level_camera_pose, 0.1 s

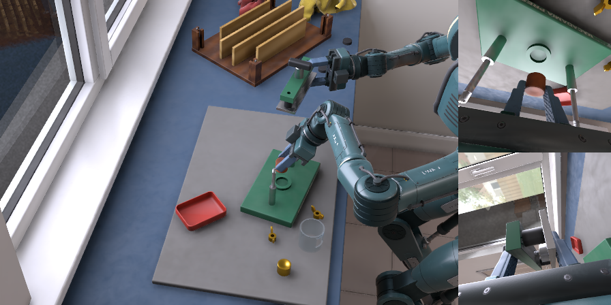R 213 1090 1460, -97 0 -23, 0 100 0, 52. L 146 1182 1212, -51 85 13, -22 2 -97, 31. Base. Camera 1305, 1 69 72, 100 -1 0
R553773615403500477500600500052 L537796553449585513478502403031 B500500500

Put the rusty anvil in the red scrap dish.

R553771615403497477498600497012 L530788550449585510482501402000
